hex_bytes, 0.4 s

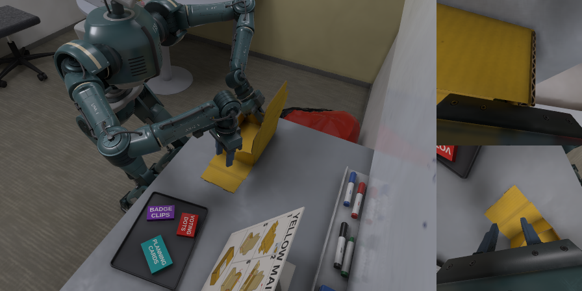R 36 684 607, 1 100 0, -53 0 85, 48. L 205 753 852, 60 73 -33, 49 -1 87, 9. Base. Camera 1531, 2 72 69, 100 -3 0

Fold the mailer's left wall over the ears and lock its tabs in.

8457D080B8037FE87C916800800800800800800FFB800800800
